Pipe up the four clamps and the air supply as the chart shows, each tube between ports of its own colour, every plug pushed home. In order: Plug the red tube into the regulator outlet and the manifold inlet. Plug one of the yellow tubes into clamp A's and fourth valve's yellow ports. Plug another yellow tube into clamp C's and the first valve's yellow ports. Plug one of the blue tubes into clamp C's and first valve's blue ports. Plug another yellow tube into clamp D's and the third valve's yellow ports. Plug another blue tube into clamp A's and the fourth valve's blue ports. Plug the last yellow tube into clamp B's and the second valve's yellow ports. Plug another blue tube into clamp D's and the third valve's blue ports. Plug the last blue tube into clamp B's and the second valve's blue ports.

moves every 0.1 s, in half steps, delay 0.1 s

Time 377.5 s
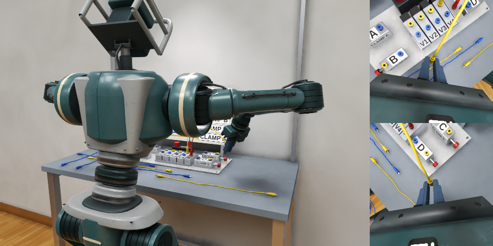C511 R545587545473587542584500554010e588520453 L458587580546587517534501406010e360524557

R497504597518536508500 L530502557510450482500e524514515
R494504602518532508500e484506572 L534502561513454481500
R494508604518528508500 L536506562512462483500
R490506603519518506500 L541504560514474484500
R487516590519510506500 L542512553513486486500
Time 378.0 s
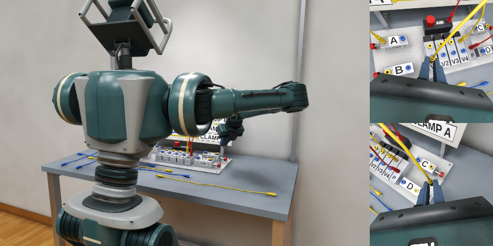C511 R544587572482576562596500528010e585522470 L466588596547576544568500426010e367528561

R485522568515504505500 L538520543512494488500
R485528548512502503500 L531524533510498491500
R489526530508500501500 L522522520507500494500
R493518516 L512516512
R497510507 L505508504
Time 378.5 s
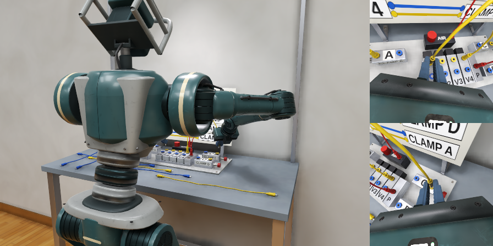C511 R542592586481568571597500526010e580529482 L475593605551568552571500429010e375535565

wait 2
L500500500
L500502500
R496510498496500500500 L502508501e507496503
R493520497493500501500 L502514501497500501500
R492518499 L502512501
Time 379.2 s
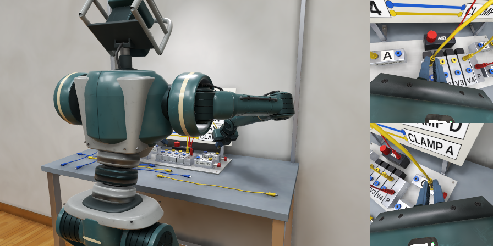C511 R541594586481569570597500526010e579530483 L475594605552568552571500429010e376535565

R496512498498500499500 L500510500
R498508499 L500510500
R500510500 L500510500
R500514500 L500512500
R500516500 L500514500
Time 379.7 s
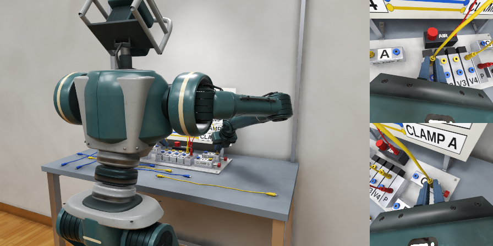C511 R540598586481571568597501526010e578531484 L475597605551569551571500429010e377536565

R500516500 L500516500
R500522500 L500522500
R500526500 L500526500
R500530500e496506505 L499528502
Re495504507 L501528503
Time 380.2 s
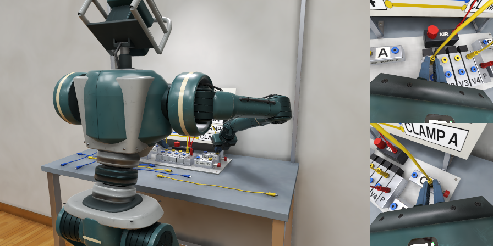C511 R540600586481569570597500526010e578534484 L475599605552568552571500429010e377538565

R500524500 L502522501
R500508500 L500508500
R500500500 L500500500
R500496500 L500498500
hold
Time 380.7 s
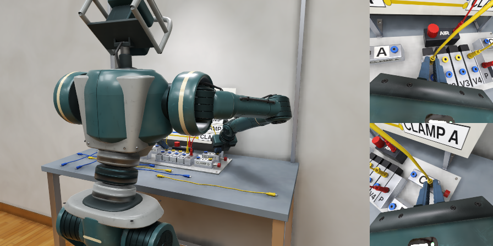C511 R540601586481570569597501526010e578533485 L475600605552569551571500429010e377538565

hold
hold
hold
L500496500
hold
L500496500500500500500
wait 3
R500496500500500500510 L500496500500500500510
R500496500500500500509 L500496500501500498509
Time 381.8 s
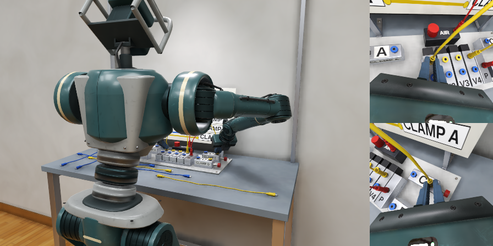C511 R540601586481571568597501526010e578533485 L475600605551570551571500429010e377537565

hold
L498504499500500500500
R500504496 L498502499
R504502486 L494500493
R508496473500500500503 L487496485500500500503
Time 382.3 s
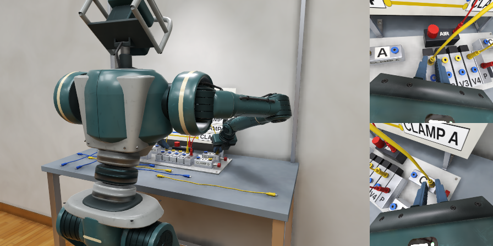C511 R540600586481571568597501526019e578532485 L475600605551569551571499429019e377537565

R515486450 L472486475
R516476428498500499511 L459476464499500502508
R512466418493496495500 L446466459498504510500
R503460418488492488500 L434464462496510520500
R484468432478486481500 L425472471493518530500
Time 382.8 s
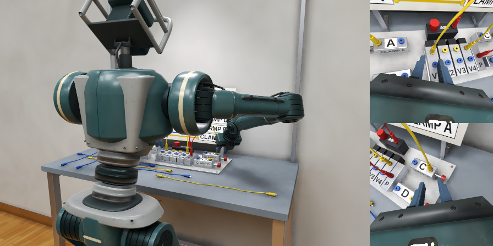C511 R543595571482572567596500526030e584529472 L467595598550571550570501428030e368534561

R468478449469482476500 L421480481491524540500
R457490464465480471500e481446553 L422490490491526546500e483476488
R453496468462478468500 L423496492489528550500
R453498468460478467500 L423498492487528549500
R454496471461480470500 L424496493487528549500
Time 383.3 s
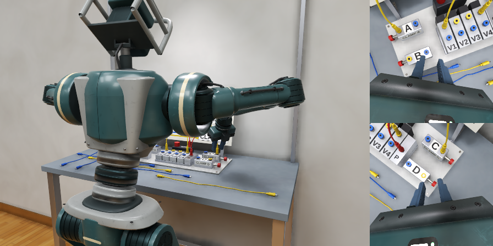C511 R536590558492590543589488543030e582517477 L447590593530588536551517415030e359526556

R454496471464480469500 L424496495489526550500
R452498470464478469500 L423496497489526550500e511466505
R453498473463480471500 L424498495489528550500
R453498473463480471500 L425496496489528550500
R451498472464478469500e417480575 L425498496489528550500
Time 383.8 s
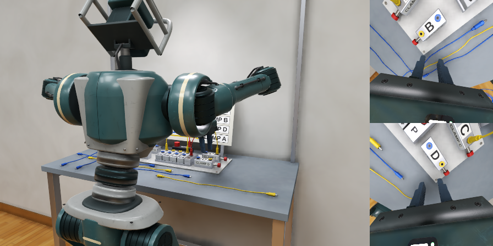C511 R524589550513598511575483564030e568509496 L427589591496597523519524405030e359519556

R451502472464478469500 L425502496489526550500
R453516473464480469500 L425516496491526551500
R453534473463480471500 L428534495492526549500
R453550473463480471500 L430550495490528548500
R454560475466480472500 L434562495490526548500
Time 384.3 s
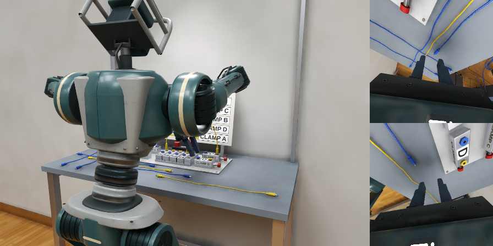C511 R511592543541590484556489582030e545510515 L407592590459589520485515402030e362519558

R464564482472482475500 L449564497491522540500
R477558488478486480500 L468558499493516530500
R488542493487492490500 L483542499496510518500
R495526498495496496500 L494528499
R500512500
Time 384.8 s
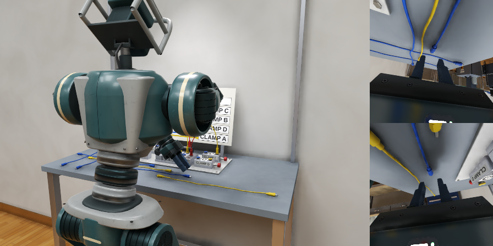C511 R503606539561574471543500590030e524525523 L395607589437574523465500406030e369525563

R500504500500500500500 L500504500500500500500
R500502500 Le505492504
Re496492500
Le502498501
hold
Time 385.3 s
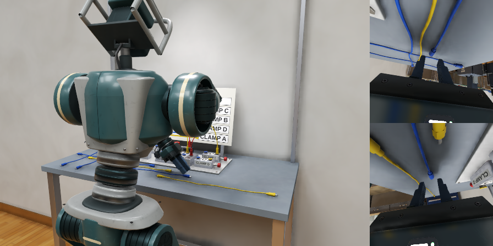C511 R503608539562573471542500591030e523526523 L395608589436573524465500406030e371524563

hold
hold
hold
hold
L501502498
hold
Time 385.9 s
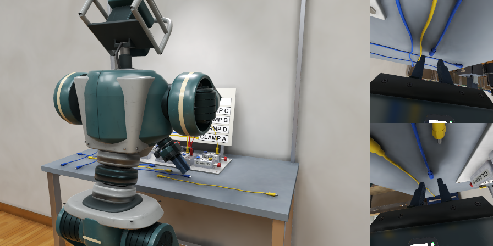C511 R503608539562573471542500591030e523526523 L395608589436573524465500406030e370525563

hold
hold
R502504501500500500493 L499504502500504500493
R504512500e501502498 L498510504502508501500e493512497
R506520501e498512499 L497520503502510501500e493518497
R504526502 L497524503502510501500e497522497
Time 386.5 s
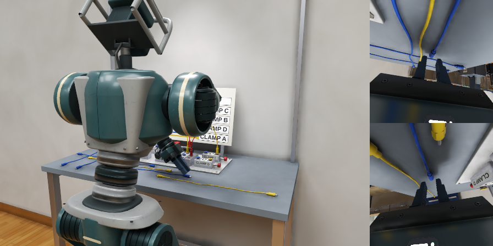C511 R504610539562573471542500591023e523526523 L395610589437573527461500408023e370526563

R502524501 L498520504
R502516501500500500477 L499514502500502500477
L500508500
hold
hold
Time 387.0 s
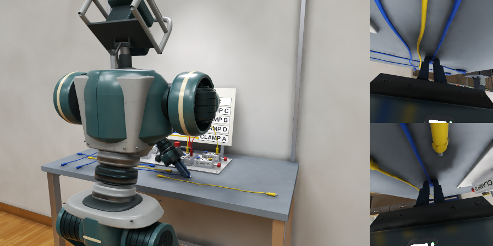C511 R504613539562573471543500590011e522529523 L395613589438572529458501409011e370529563

R500502500 L499502502
R500492500503500503500 L499492502498500495500
R502478501506500511500 L499478502494500489500
R504452502511500525500 L500450500489500475500
R502428501516500538500 L503428499484500462500
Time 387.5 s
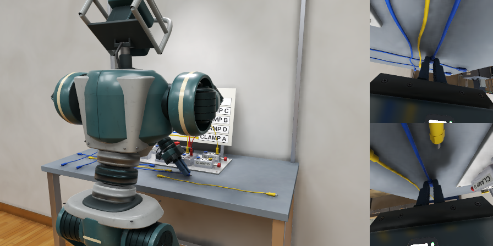C511 R504610539557577473542500591010e525527523 L395610590442577527458500409011e367528561

R506414507522502549500 L514414502476500450500
R511410514528504556500e630430433 L531410505473498442500
R520422524531510559500e631452416 L552424510472492440500
R525442533531516559500 L567444512475486439500
R529468539533526558500 L577468514475480437500
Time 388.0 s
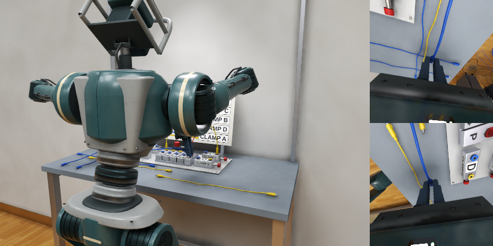C511 R507589542514599494547499588010e555510509 L403590591486599506462500408010e350521547

R531488540537532555500 L579488513480476437500
R531500540536534548500 L579500513484472443500
R532502542533536539500 L578504510488470449500
R534502548527536529500e533526449 L578504506494470460500e505504504
R534502552520536520500e517514472 L574504502497470472500e509498508
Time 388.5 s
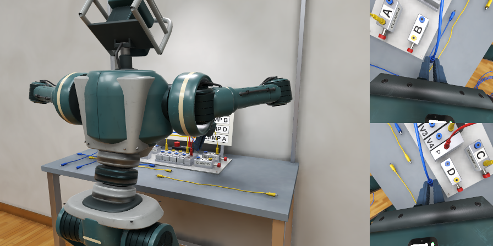C511 R515587553474593527572500570010e577519486 L424587595537593495485500401010e349523547

R535502555518536514500 L573504497499472478500
R534502557518536510500 L574504495498472479500
R534500557518536510500 L574504495500470480500
R533502558518536510500 L577504499503470479500
R531502564518532508500 L581504500504474480500
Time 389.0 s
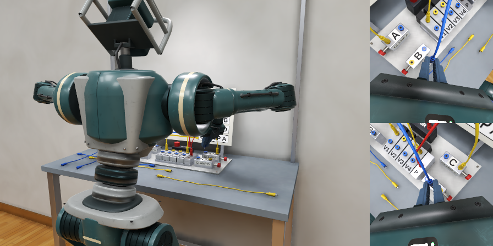C511 R524588568476583550591500542010e580523482 L444588594555584507512500401010e352523550

R526502570519526506500 L585502500504480480500
R516506573521518507500e483522528 L584506502504486480500e541502536
R506512570520510504500 L578512506504492480500e543502536
R498522560516504503500 L561522509505496483500
R491528544512500503500 L544528509504500486500
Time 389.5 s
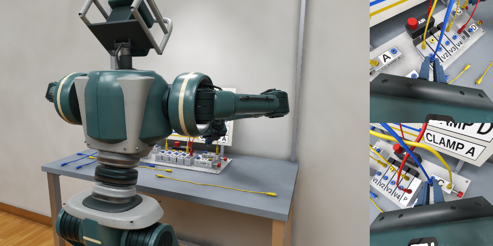C511 R528590587482572567597500526010e577529487 L465590595567572518526500403010e362524558

R492524529508500501500 L528524506
R495516517 L517516505
R499508508502500501500 L507508503
hold
hold
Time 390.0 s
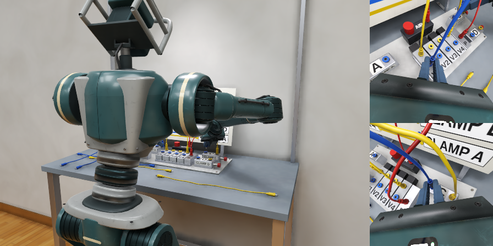C511 R527595592481568571597500526010e573535492 L471594596570569519526500403010e368527562

hold
hold
R497506501 L500506500497500501500
R497514503 L501512498495500502500
R497518503497500501500 L501514498
R500516500 L500514500
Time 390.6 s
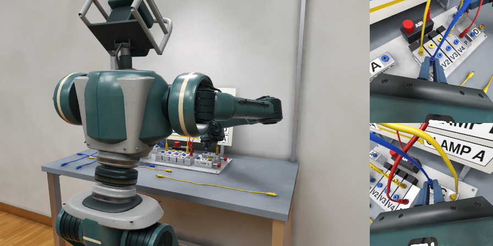C511 R527596593481568571597500526010e573536492 L471596596570570518526499403010e368527562

R501514498500500500500 L500514500
R501516498 L502516501
R500516500 L502518501
R500522500 L500522500
R500526500 L500526500
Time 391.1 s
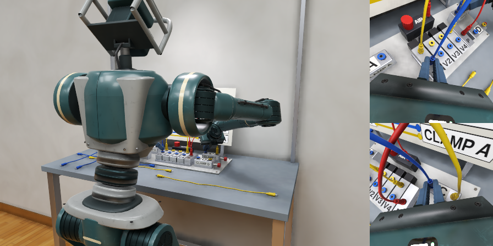C511 R527599593481568571597500526010e572538492 L471599596570569518526499403010e369529562

R500530500 L502528501
L502528501
R500524500 L502520501
R500508500 L500510500
R500500500 L500500500
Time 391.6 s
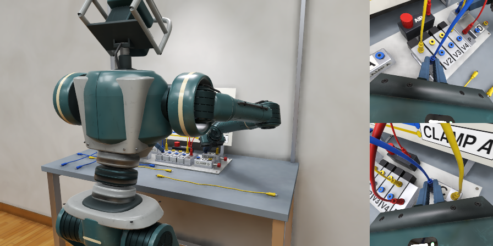C511 R527601593481567572597500526010e572539492 L471600596571569518526499403010e369530563

R500498500 L500498500
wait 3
R500496500
L500496500
hold
hold
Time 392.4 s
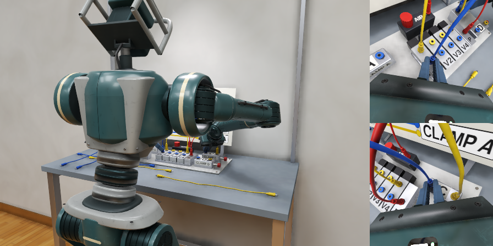C511 R527601593481569570597501526010e572538492 L471600596569570517526498403010e369530563

R500496500500500500510 L500496500500498500510
R500496500500500500509 L500496500500498500509
hold
hold
R501500492 L496502500
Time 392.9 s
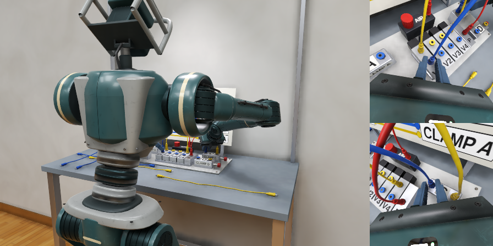C511 R527600593481569570597501526019e572538492 L471600596569570518526498404019e369529563

R504498482 L488498497
R511492461500500500503 L473492492500502500503
R517482436e537484446 L457482488
R529470414495498496508 L451470478502502505508
R538462399490494489500 L453462468502504514500
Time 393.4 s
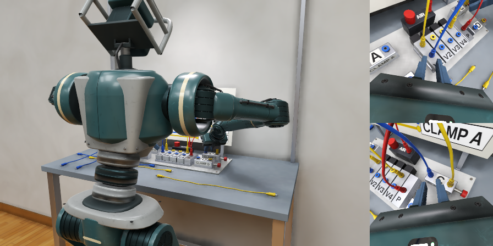C511 R529597582481569570597501526027e577537485 L464597594569570517526499403027e364528559

R548464390479488482500 L467466457501510527500
R556476392470482474500 L488476447502514540500
R559486395462478468500 L504486441502516549500e544462530
R561492396456476465500 L512492438503518554500e572456545
R559496399457476464500e506456467 L517494437504518554500
